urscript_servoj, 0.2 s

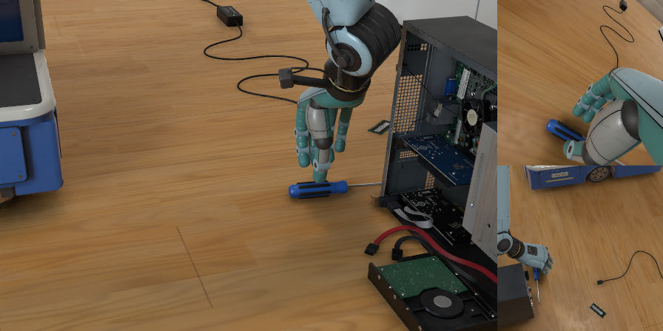R joints -69 104 14 29 42 51 -136, 403 655 58, 7 -1 -100, -99 13 -7, 38, tips 17 28 148, 25 84 150, 5 84 149, -15 85 145, -33 87 130. Camera 1283 237 573, -83 29 -47, 32 95 3
servoj([-1.1956, 1.8122, 0.2368, 0.5044, 0.7397, 0.8948, -2.3729])
rq_move(169)
set_thumb([0.017, 0.028, 0.148])
set_index([0.025, 0.084, 0.150])
set_middle([0.005, 0.084, 0.149])
set_ring([-0.015, 0.085, 0.145])
set_little([-0.033, 0.087, 0.130])

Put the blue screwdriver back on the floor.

servoj([-1.1744, 1.9010, 0.1805, 0.4297, 0.7795, 0.9747, -2.3838])
